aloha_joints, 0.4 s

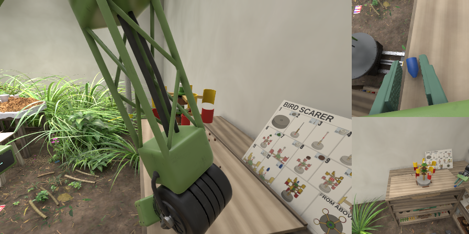R joints 15 48 110 36 62 -161, 716 -51 44, -32 63 -71, 89 45 0, 30. Torso joints 591. Base. Camera 747 -417 413, 7 95 -32, 100 -7 3
[0.270, 0.831, 1.918, 0.634, 1.079, -2.818, 0.29, 0.591, 0.000, 0.000, 0.000]

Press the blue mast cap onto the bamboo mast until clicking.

[0.261, 0.855, 1.931, 0.653, 1.045, -2.840, 0.29, 0.591, 0.000, 0.000, 0.000]
